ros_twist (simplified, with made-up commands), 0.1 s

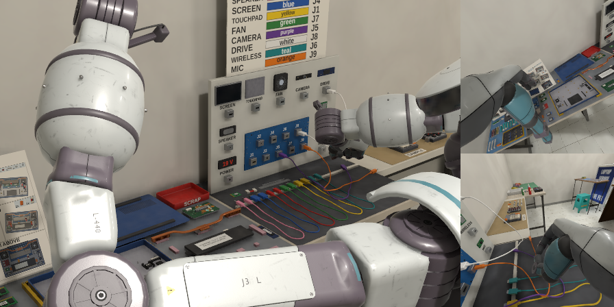R 852 -507 114, 55 -27 -79, -42 -91 1, 0, tips 24 46 134, 28 67 136, 9 54 93. L 608 461 482, 0 0 -100, -100 0 0, 119, tips 21 14 152, 30 -130 154, 6 -130 154. Base. Camera -397 959 887, 72 -58 -38, -63 -78 1

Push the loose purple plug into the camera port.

right_twist: {linear: {x: -0.003, y: -0.193, z: -0.083}, angular: {x: 0.02, y: 0.07, z: -0.29}}
right_gripper: {position: 0.000}
right_thumb: {thumb_x: 0.001, thumb_y: 0.013, thumb_z: 0.001}
right_index: {index_x: 0.000, index_y: 0.000, index_z: 0.000}
right_middle: {middle_x: 0.000, middle_y: 0.000, middle_z: 0.000}
left_twist: {linear: {x: 0.000, y: 0.000, z: 0.000}, angular: {x: 0.00, y: 0.00, z: 0.00}}
left_gripper: {position: 0.119}
left_thumb: {thumb_x: 0.000, thumb_y: 0.000, thumb_z: 0.000}
left_index: {index_x: 0.000, index_y: 0.000, index_z: 0.000}
left_middle: {middle_x: 0.000, middle_y: 0.000, middle_z: 0.000}
cmd_vel: {linear: {x: 0.000, y: 0.000}, angular: {z: 0.00}}
